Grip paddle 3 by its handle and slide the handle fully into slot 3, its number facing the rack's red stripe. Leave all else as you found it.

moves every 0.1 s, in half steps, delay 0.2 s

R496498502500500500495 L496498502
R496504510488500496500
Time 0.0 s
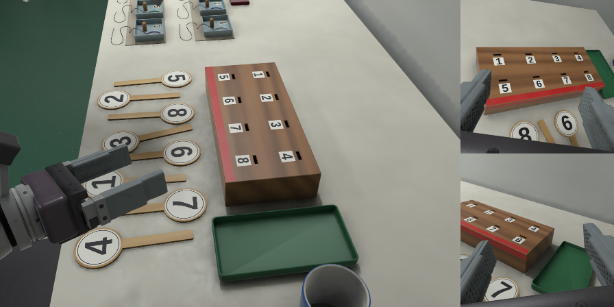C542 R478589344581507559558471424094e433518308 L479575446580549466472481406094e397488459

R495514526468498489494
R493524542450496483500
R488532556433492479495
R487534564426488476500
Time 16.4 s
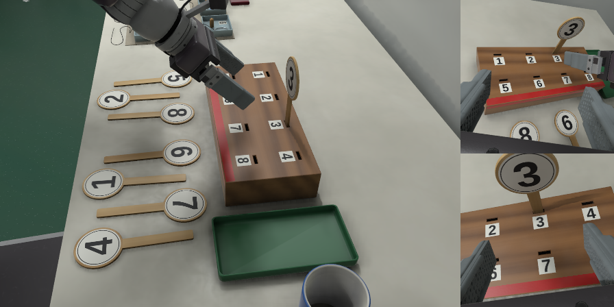C542 R511596402571570510513501401094e418516375 L479575446580550466472481406094e397488459

hold
hold
hold
hold
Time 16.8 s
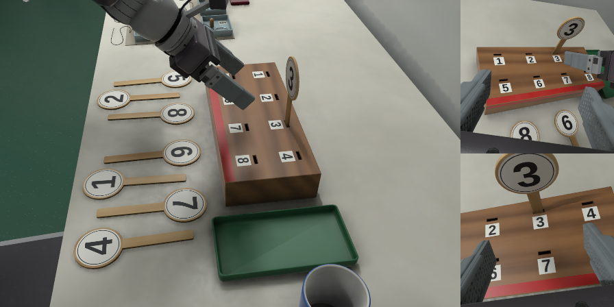C542 R511596402571570510513501401094e418516375 L479575446580550466472481406094e397488459

hold
hold
hold
hold
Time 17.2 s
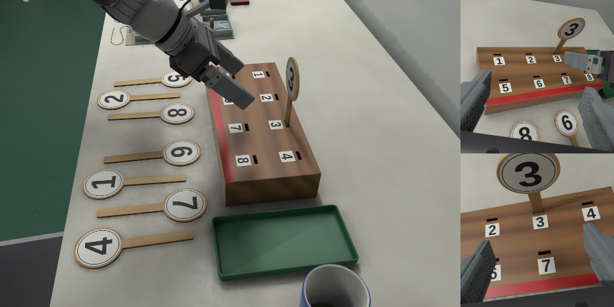C542 R511596402571570510513501401094e418516375 L479575446580550466472481406094e397488459

hold
hold
hold
hold
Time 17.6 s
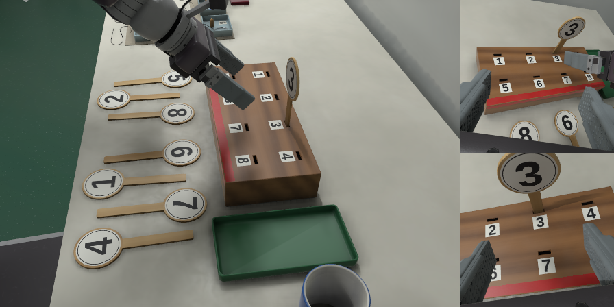C542 R511596402571570510513501401094e418516375 L479575446580550466472481406094e397488459

done
